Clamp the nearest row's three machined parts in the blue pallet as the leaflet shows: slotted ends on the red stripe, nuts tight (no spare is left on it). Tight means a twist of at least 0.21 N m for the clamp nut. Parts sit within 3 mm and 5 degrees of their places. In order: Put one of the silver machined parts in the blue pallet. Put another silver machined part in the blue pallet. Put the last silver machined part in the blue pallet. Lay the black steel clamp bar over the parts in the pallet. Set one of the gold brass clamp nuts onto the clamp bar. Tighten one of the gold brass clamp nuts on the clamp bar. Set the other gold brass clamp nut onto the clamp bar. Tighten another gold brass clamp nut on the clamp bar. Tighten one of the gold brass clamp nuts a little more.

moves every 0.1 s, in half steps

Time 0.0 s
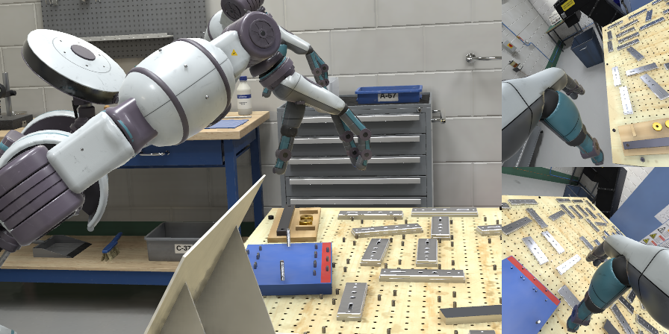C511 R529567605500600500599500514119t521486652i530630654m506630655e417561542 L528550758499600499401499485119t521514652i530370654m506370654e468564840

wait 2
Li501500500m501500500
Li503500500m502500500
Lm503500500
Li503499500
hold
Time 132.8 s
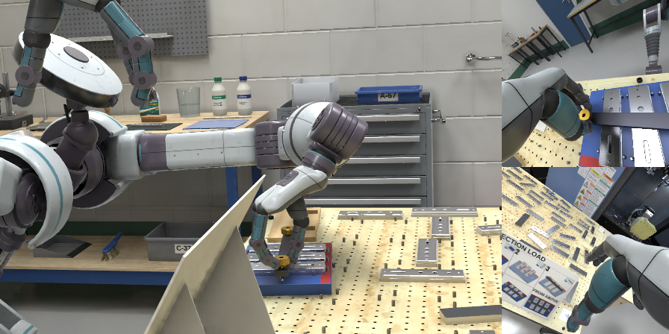C511 R452518476500600500597500477119t521486652i530630654m506630655e362529543 L510611611499600498595502531019t520462653i534423654m508421654e514579721

L500500500503582497500e469456407
L500498500505542496500
hold
hold
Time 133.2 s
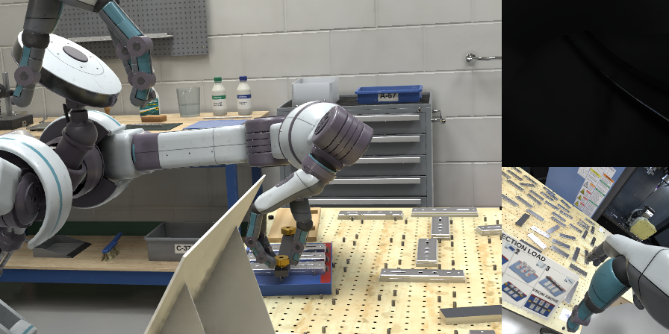C511 R451518476500600500597500477119t521486652i530630654m506630655e362529543 L510611611499600499600501493019t521462653i534423654m508422654e510574709

L499500504501500498500
hold
L501498502
Lt502488497i499506498m500506498
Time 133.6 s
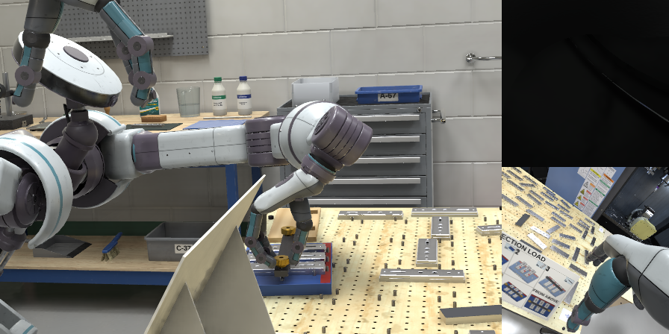C511 R452518476500600500597500477119t521486652i530630654m506630655e362529543 L510611611499600500600501493019t521462653i534423654m508422654e510574709

L501500502500496500500t500499500i500501500m500501500e502486506
L501500502499494498500t500501500i500499500m500499500e503478510
L501500502501494498500e500476508
L501500502502486499500t501500500i500499500m500499500e503480516
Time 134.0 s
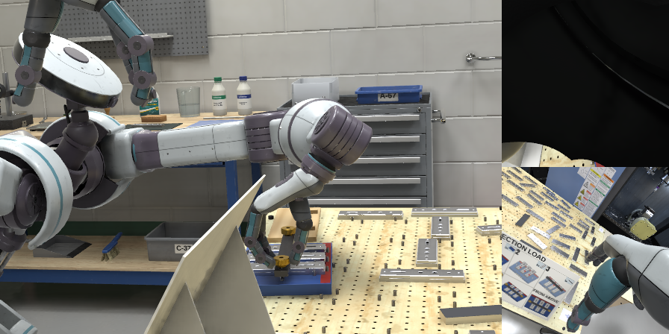C511 R452518476500600500597500477119t521486652i530630654m506630655e362529543 L509611611499600500600501495023t520465653i534422654m508421654e510570710

L501500502500470500500t501500500i500499500m500499500
L501500502499448498500t501504500i500495500m500495500
L501500504499420498500t501506500i500493500m500493500
L501500504499402498500t501506499m501495500
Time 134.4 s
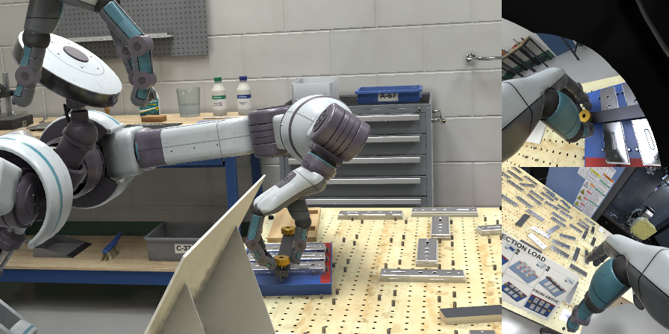C511 R452518476500600500597500477119t521486652i530630654m506630655e362529543 L509612611500600501595500532031t521468653i534418654m508416654e514569722

L499498502498396501500t500502500i500496500e520480619
L498498501496398501500
Re500500500 L498498501496406499500e500442594
L498498499496414499500
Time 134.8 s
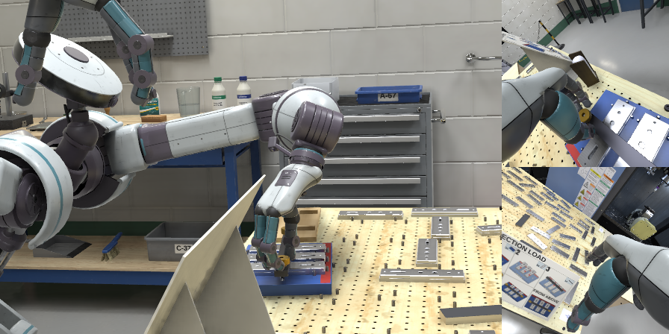C511 R452518476500600500597500477119t521486652i530630654m506630655e362529543 L509612611500600502549498587036t521471653i534414654m509414654e516561742

L498498499496422499500e482412551
L498500501496430499500
L500498500496432499500e465396516
L500500500496434499500
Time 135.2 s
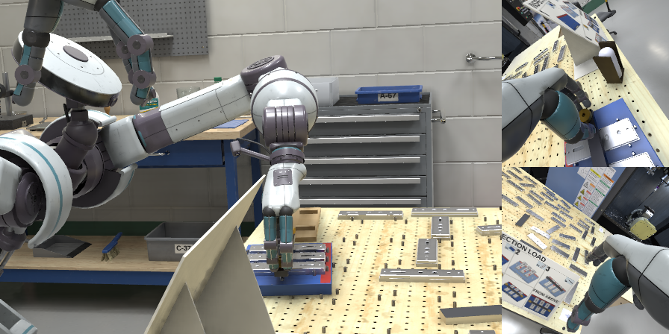C511 R451518476500600500597500477119t521486652i530630654m506630655e362529543 L509612611499600501496499600036t521470653i534414654m509414654e511541749

L498498499498434499500e447386484
L498498499499434498500e457416475
L498498499499432496500e483470476
L499500498499428496500e504512472
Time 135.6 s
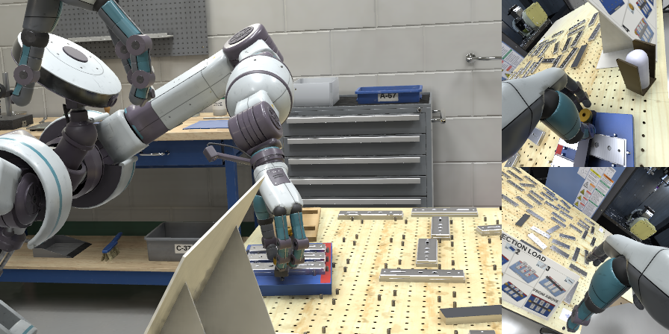C511 R451518476500600500597500477119t521486652i530630654m506630655e362529543 L509611611499600501449499586036t521470653i534414654m509414654e503526745

L503500497499424498500e519542465
L503498497499414498500e509530443
L501500496499406498500
L498496494501402496500e478492404
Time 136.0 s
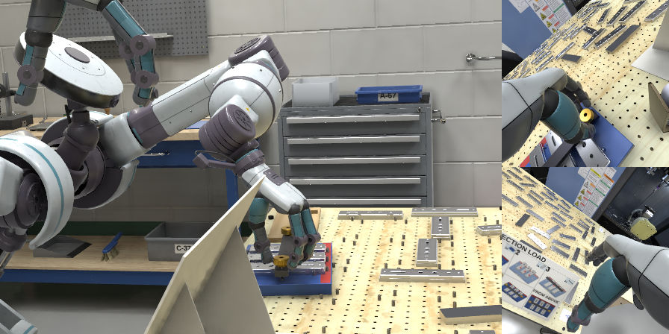C511 R452518476500600500597500477119t521486652i530630654m506630655e362529543 L510611611497600499408498540036t521470653i534414654m509414654e505531734

L499498496501402496500e492530400
L499500498501400498500e494544400
L504502499502398499500e494558400
L501500498503426497500e495552426
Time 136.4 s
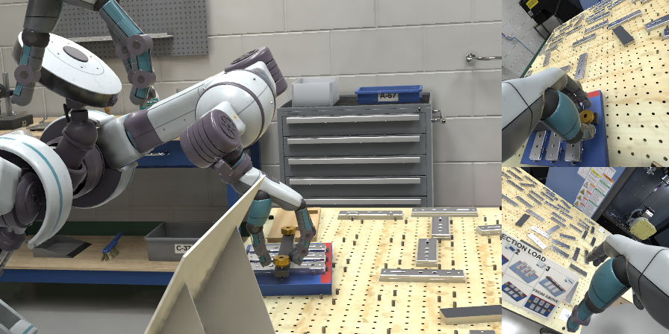C511 R452518476500600500597500477119t521486652i530630654m506630655e362528543 L509611610498600498406498467036t521470653i534414654m509414654e504540714

L499502498503468497500
hold
hold
hold
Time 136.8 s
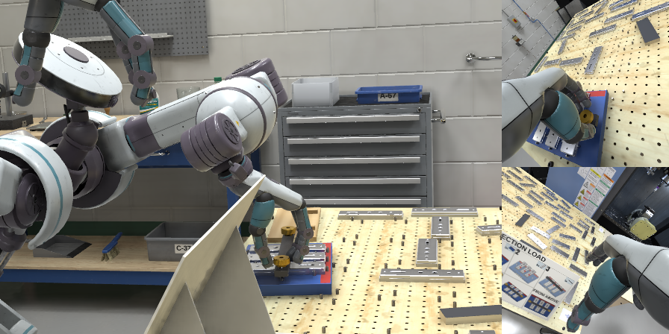C511 R451518476500600500597500477119t521486652i530630654m506630655e362529543 L509611610499600499411499454036t521470653i534414654m509414654e503543710

hold
L501504498502502499500t500496500i500502500m500502500
L499504498t500493500i500506500m500506500
L498502499500504500500t500490500i500509500m500509500
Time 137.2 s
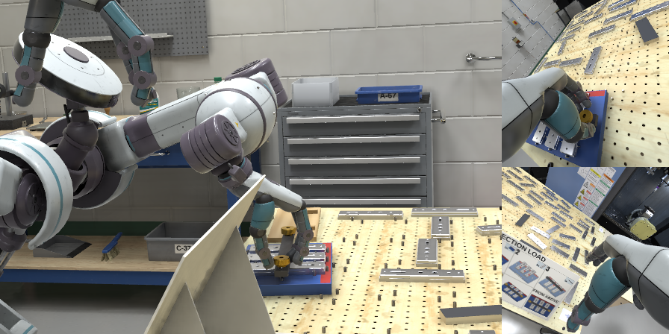C511 R452518476500600500597500477119t521486652i530630654m506630655e362529543 L509612610500600500411500455031t521467653i534416655m509416654e503544710

L498500501500510500500t500495500i500507500m500505500
L500500500500522500500t500499500i500505500m501500500
L500500500500540500500t500495498i499502499m500502499
L498500501500566500500t501486496i499505498m500507497e520496563
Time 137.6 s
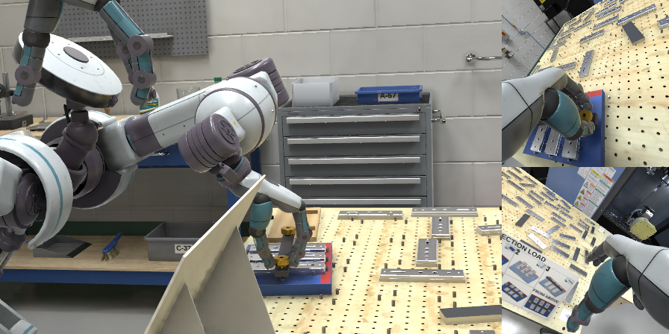C511 R452518476500600500597500477119t521486652i530630654m506630655e362529543 L509612610500600501404500471023t522464654i534422655m509420655e505543714

L499500502498590501500t502478493i498509497m499511496e528502590
L499500502499602502500t502477493i499511497m499512496e533514605
L501500502499604502500
L501500502499602502500e530540602
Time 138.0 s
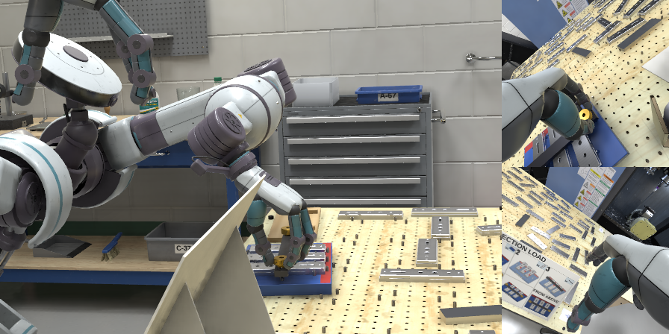C511 R451517476500600500597500477119t521486652i530630654m506630655e362528543 L509612610500600502409499541020t522462653i534423654m509421654e511546733

L501500502497598503500e521532594
L501500502497590503500i498509497
L501498502497582503500e517548558
L501500502497576503500
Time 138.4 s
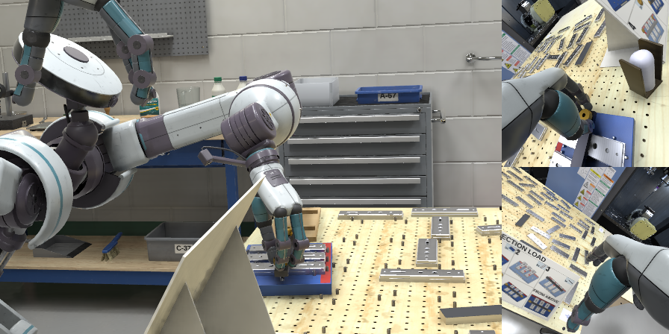C511 R452518476500600500597500477119t521486652i530630654m506630655e362529543 L509612611501600501455499589019t522462653i534423654m508421654e514554748

L501500502499574502500
L502500501499574504500
L502500499499574504500e511564486
L500500500501576502500
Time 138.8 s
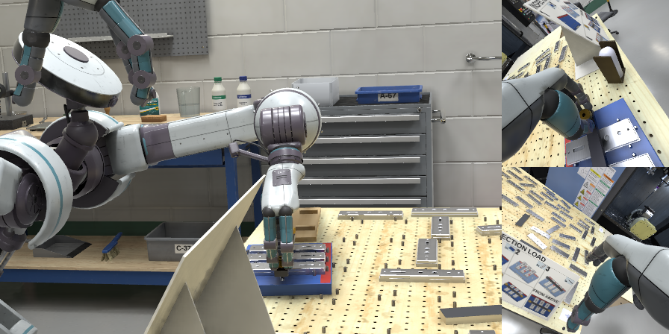C511 R452518476500600500597500477119t521486652i530630654m506630655e362529543 L509612611500600500509500600019t523461653i534423654m508421655e517567749

L500500500501576502500
L500500500501580502500
L500500500502588501500t500479493m500511495e495542418
L500500500502596501500
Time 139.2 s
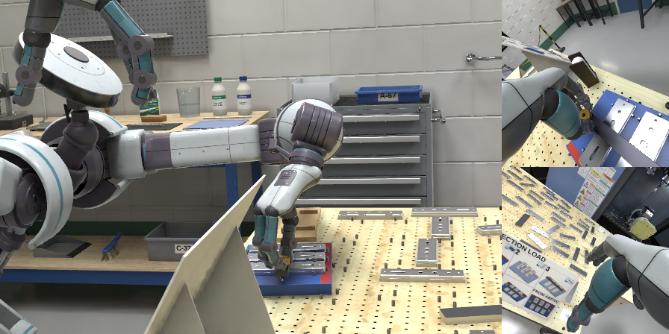C511 R452518476500600500597500477119t521486652i530630654m506630655e362529543 L509612611500600499565500576019t523461653i534423654m508421655e517579738

L499500498504600501500e480502389
L499498498504602501500e472480383
L499500498504604499500e465454387
L498498499504582499500e468444411
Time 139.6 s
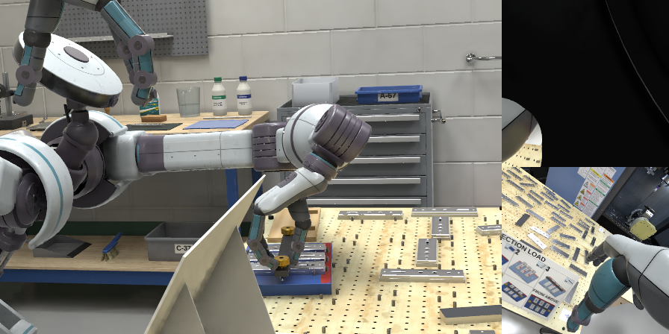C511 R452518476500600500597500477119t521486652i530630654m506630655e362529543 L510612611499600498599501511019t522461653i534423654m508421654e512577715

L498498499506540498500
hold
hold
hold
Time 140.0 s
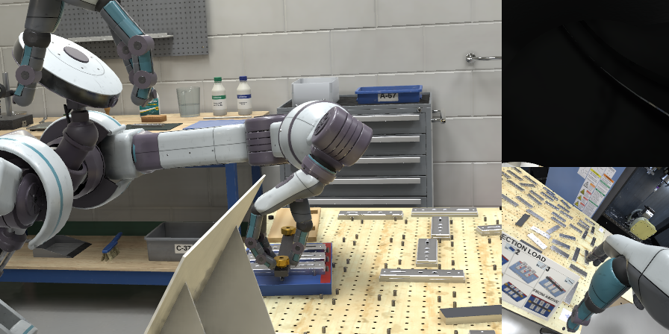C511 R452518476500600500597500477119t521486652i530630654m506630655e362529543 L510612611499600500600501493019t522462653i534423654m509421654e510573709

L498498501502498499500t500489497i499505499m500505498e499484502
Lt501500500i500500501m500501500e499480504
L498498501500496500500t500501500i500499500m500499500
L498498501500490500500
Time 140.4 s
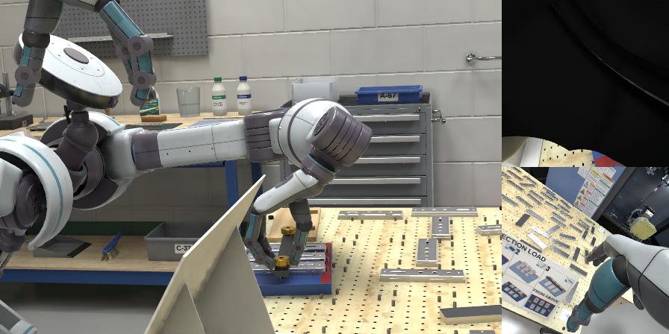C511 R451518476500600500597500477119t521486652i530630654m506630655e362529543 L509612611499600500600501495023t522464653i534422655m508421654e510570710

L501500502500476500500t500499500i500499500m500499500
L501500502500460500500t500500499i500499500m500498500e514496548
L499500502500434500500t500504500i500495500m500495500
L499500502500410500500t500506500i500493500m500493500e525486601
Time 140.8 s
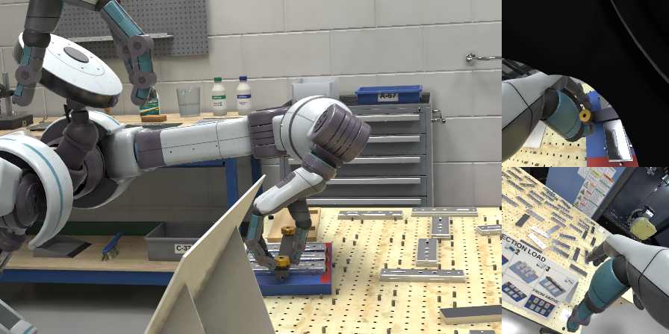C511 R452518476500600500597500477119t521486652i530630654m506630655e362528543 L509612611500600501597500525027t522466653i534420655m509418654e513570719

L499500502498398501500t500506500m500496500
L499496502496396499500t499503500e513458617
L499498502496404501500e502440601
L496496501496412501500t500499500
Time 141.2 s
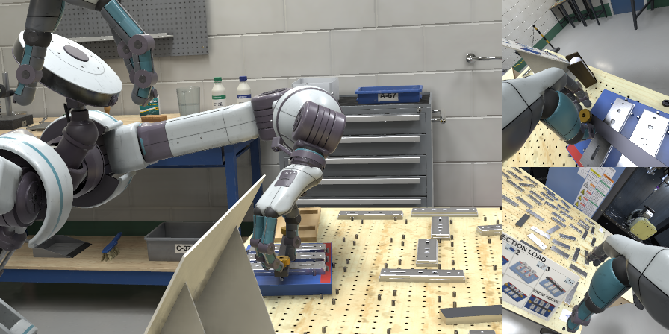C511 R452517476500600500597500477119t521486652i530630654m506630655e362528543 L509612611500600502554498584037t521471653i534414655m509414654e515560741

L498500499496420499500t500499500e483418557
L498500499496428499500
L500500500496432499500e464394519
L500498500498434499500i499500500
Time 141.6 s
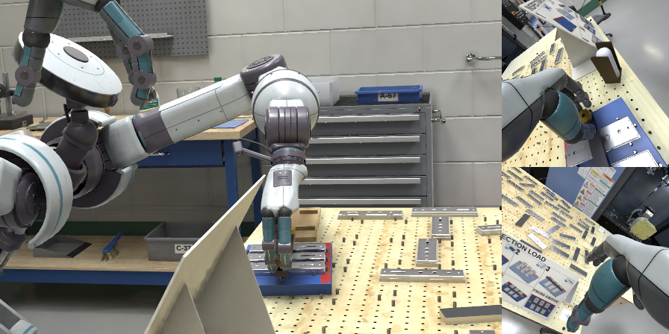C511 R452518476500600500597500477119t521486652i530630654m506630655e362529543 L509612611499600501501499600036t521470653i534414655m509414654e510541748

L498498501498436499500
L498500499498438499500e454414478
L499500498499438498500e473454479
L501500498499434498500e495496476
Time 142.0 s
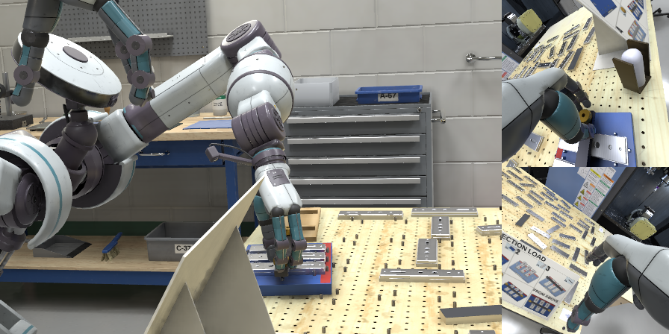C511 R451518476500600500597500477119t521486652i530630654m506630655e362529543 L508611611499600500456499590036t521470653i533414655m509414654e502524745

L504500499499428498500e512526469
L502500499499422498500e522546460
L501498498501414498500e511536436
L501498496501406498500
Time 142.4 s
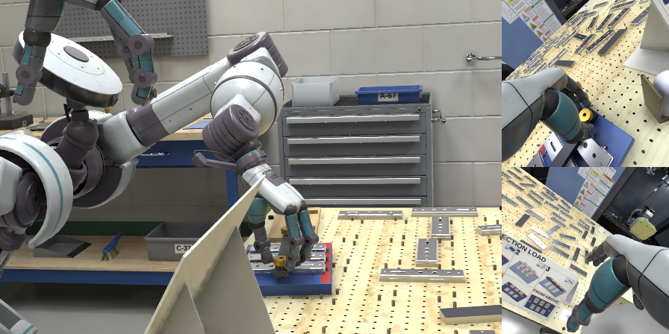C511 R452518477500600500597500477119t521486652i530630654m506630655e362529543 L509612611498600499414499551036t521470653i533414655m509414654e505531737

L500498494501402498500e484508401
L499498496503400497500
L501502498503398497500e484532394
L501500498503404497500e502576406
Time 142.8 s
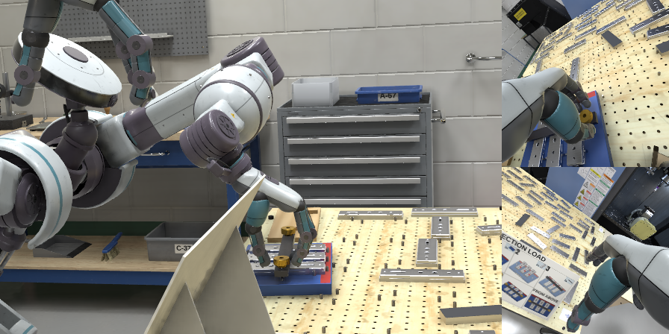C511 R451518476500600500597500477119t521486652i530630654m506630655e362529543 L509611610499600498402499480036t521470653i533414655m509414654e502534717

L502502499504440499500e507568440
L502502499504478499500
hold
hold
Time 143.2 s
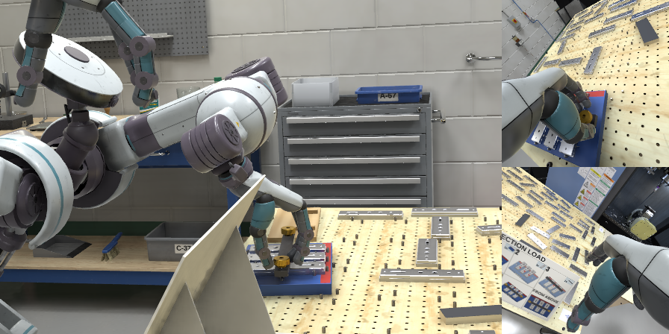C511 R452518476500600500597500477119t521486652i530630654m506630655e362529543 L509611610500600499411499454036t521470653i533414655m509414654e503543710

hold
hold
L502504499t500496500i500504500m501503500
L501504502501502502500t500493500i500507500m501507500
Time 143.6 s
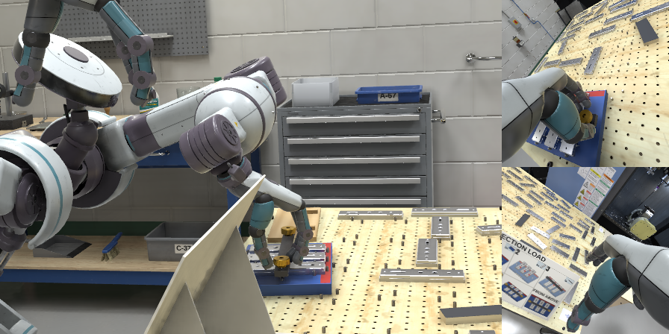C511 R452518476500600500597500477119t521486652i530630654m506630655e362529543 L509611610500600500411500455035t521470653i533415655m509414654e503543709

L499502502501504502500t500490500i500510500m500509500
L498500501500508500500t500496500i500506500m500505500
L498500501500522500500t500500499m500501500
L498500501500540500500t500492497i500504498m500504498
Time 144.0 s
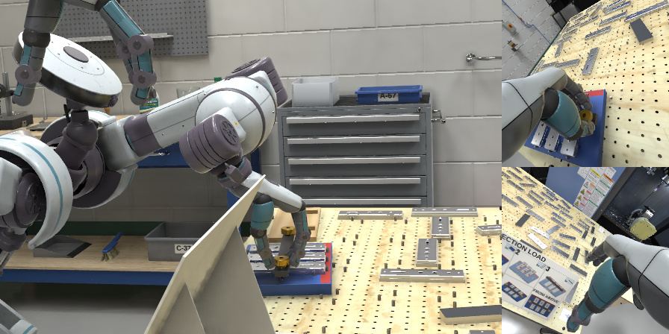C511 R452518476500600500597500477119t521486652i530630654m506630655e362529543 L509612610499600500407499462024t522464654i534421655m509420655e504543712

L498500501500568500500t501483495i499508497m499508496
L498500501500590500500t502477493i498511496m499511495e528502588
L499500502498600501500
L499498502499604502500e533530607
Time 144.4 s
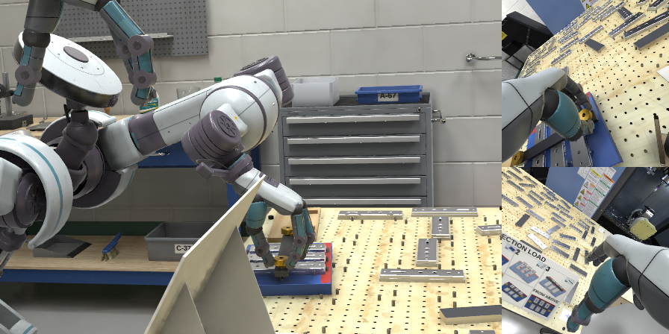C511 R451518476500600500597500477119t521486652i530630654m506630655e362529543 L509612610500600502402500522020t522462652i533422654m508421654e509544727

L499498502499602502500m500511496
L499500502497600503500t501480494i499511497e523538593
L501500502497592503500e516532577
L501498502497582503500
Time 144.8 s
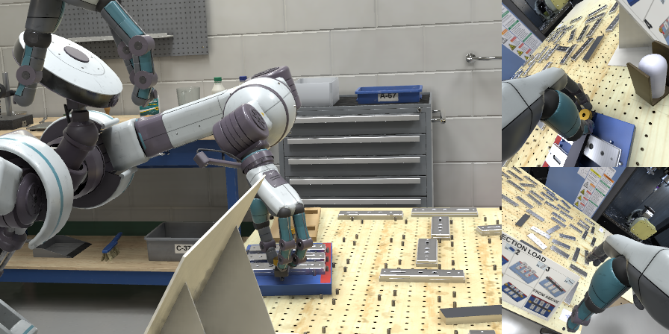C511 R452518476500600500597500477119t521486652i530630654m506630655e362529543 L509612611500600502442499582020t522462653i534423654m509421654e514551745

L501498502497576503500
L501500502497574503500
L501500502499574502500e512562507
L500500500501574502500
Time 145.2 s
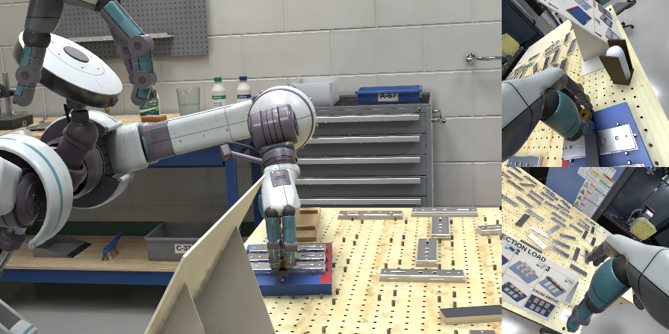C511 R452518476500600500597500477119t521486652i530630654m506630655e362529543 L509612611500600500495500600019t522462653i534423654m509421654e517564750

L500500500501574502500
L500500500501576502500
L500500500501582502500e501550437
L500500500502590501500
